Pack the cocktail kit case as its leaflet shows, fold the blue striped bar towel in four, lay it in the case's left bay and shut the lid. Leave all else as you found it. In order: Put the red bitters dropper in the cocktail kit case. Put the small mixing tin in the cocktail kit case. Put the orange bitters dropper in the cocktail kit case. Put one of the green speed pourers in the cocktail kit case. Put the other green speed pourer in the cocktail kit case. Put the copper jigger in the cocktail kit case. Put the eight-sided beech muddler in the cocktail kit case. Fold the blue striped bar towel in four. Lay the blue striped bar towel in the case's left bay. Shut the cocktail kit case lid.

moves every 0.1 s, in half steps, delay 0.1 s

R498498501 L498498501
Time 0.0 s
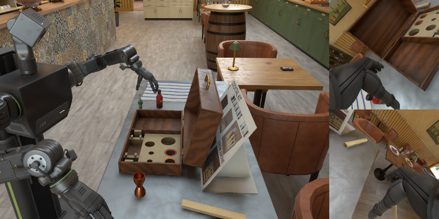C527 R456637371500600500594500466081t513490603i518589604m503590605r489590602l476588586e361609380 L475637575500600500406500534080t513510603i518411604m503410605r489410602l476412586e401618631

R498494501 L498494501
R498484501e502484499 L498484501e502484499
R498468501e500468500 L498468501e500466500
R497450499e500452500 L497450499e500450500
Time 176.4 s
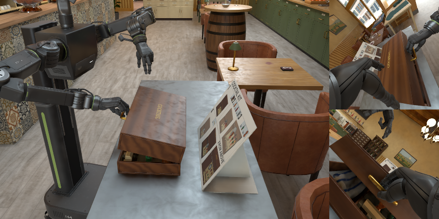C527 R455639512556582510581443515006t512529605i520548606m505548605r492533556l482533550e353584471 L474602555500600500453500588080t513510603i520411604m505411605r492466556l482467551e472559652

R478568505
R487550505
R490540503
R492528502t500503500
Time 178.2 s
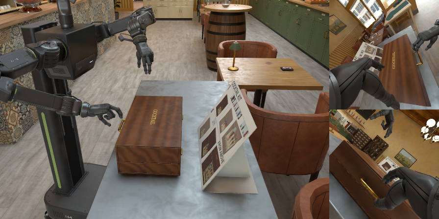C527 R444641507556582510581443516047t512510604i519569605m505572605r492533556l482533550e344581473 L474602556500600500453500588080t513510603i520411604m505411605r492466556l482467551e472559652

R484436452
R489456465m500499500
R493476483
R497490495
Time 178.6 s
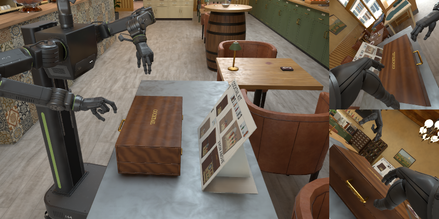C527 R442631499556582510581443516046t512510604i519569605m505569605r492533556l482533550e331581480 L474602555500600500453500588080t513510603i520411604m505411605r492466556l482467551e472559652

hold
hold
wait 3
R501496502
hold
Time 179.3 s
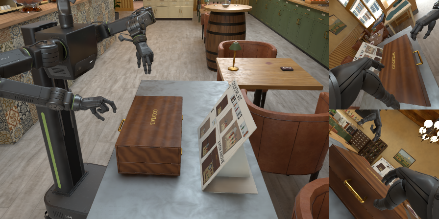C527 R441630498556582511581443516046t512510604i519569605m505569605r492533556l482533550e330582480 L474602555500600500453500588080t513510603i520411604m505411605r492466556l482467551e472559652

hold
hold
hold
hold
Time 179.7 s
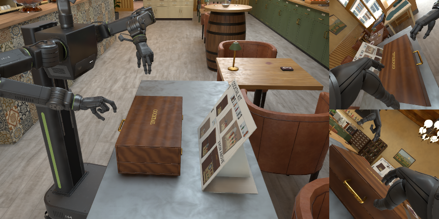C527 R442630498556582511581443516046t512510604i519569605m505569605r492533556l482533550e330581480 L474602555500600500453500588080t513510603i520411604m505411605r492466556l482467551e472559652

hold
hold
hold
hold
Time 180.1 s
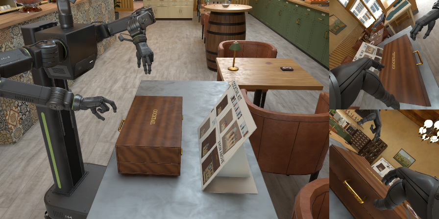C527 R442630498556582511581443516046t512510604i519569605m505569605r492533556l482533550e330581480 L474602555500600500453500588080t513510603i520411604m505411605r492466556l482467551e472559652

done
